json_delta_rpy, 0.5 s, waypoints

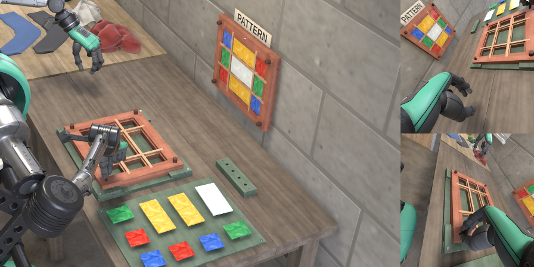R 332 -142 62, 0 0 -100, 50 86 0, 4, tips 15 36 124, 24 55 125, 6 56 125, -10 43 56, -22 41 51. L 453 323 116, 0 0 -100, -70 71 0, 26, tips 15 -26 125, 24 -67 126, 7 -67 125, -10 -40 66, -22 -39 59. Base. Camera -173 -1449 1159, 43 71 -57, 88 -48 7

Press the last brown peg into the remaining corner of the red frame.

{"right": {"position": {"x": 0.1, "y": 0.0, "z": -4.3}, "grip": 0.00, "thumb": {"thumb_x": 1.0, "thumb_y": 8.0, "thumb_z": -2.0}, "index": {"index_x": -1.0, "index_y": -4.2, "index_z": -1.1}, "middle": {"middle_x": 0.0, "middle_y": -5.0, "middle_z": -2.0}, "ring": {"ring_x": 0.2, "ring_y": -0.6, "ring_z": 0.1}, "little": {"little_x": 0.6, "little_y": -0.5, "little_z": 0.4}}, "left": {"position": {"x": 0.0, "y": 0.1, "z": -0.1}, "thumb": {"thumb_x": -0.7, "thumb_y": 0.4, "thumb_z": 0.0}, "index": {"index_x": 0.0, "index_y": -0.1, "index_z": 0.0}, "middle": {"middle_x": 0.0, "middle_y": 0.1, "middle_z": 0.0}, "ring": {"ring_x": -0.1, "ring_y": -0.8, "ring_z": -0.5}, "little": {"little_x": 0.1, "little_y": -0.5, "little_z": -0.3}}}
